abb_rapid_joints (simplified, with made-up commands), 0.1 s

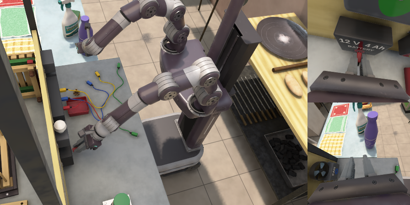R joints -12 21 34 76 128 -64 124, 513 -256 203, 12 -70 -70, -99 -15 -2, 27. L joints 2 22 70 46 45 3 133, 633 205 63, 66 -1 -75, 0 -100 1, 13. Torso joints 673. Base. Camera 669 806 1324, -29 -49 -82, -94 32 14
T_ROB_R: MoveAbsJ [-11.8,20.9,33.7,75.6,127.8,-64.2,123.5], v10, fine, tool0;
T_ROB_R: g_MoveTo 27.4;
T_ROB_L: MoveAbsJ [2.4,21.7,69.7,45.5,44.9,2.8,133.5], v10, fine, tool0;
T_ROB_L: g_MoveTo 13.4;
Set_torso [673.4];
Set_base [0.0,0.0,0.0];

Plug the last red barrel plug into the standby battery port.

T_ROB_R: MoveAbsJ [-11.8,21.3,33.6,75.4,127.8,-64.3,123.4], v20, fine, tool0;
T_ROB_L: MoveAbsJ [2.3,23.1,69.8,43.0,45.1,2.7,133.3], v100, fine, tool0;
T_ROB_L: g_MoveTo 0.4;
Set_base [0.2,-0.1,0.0];
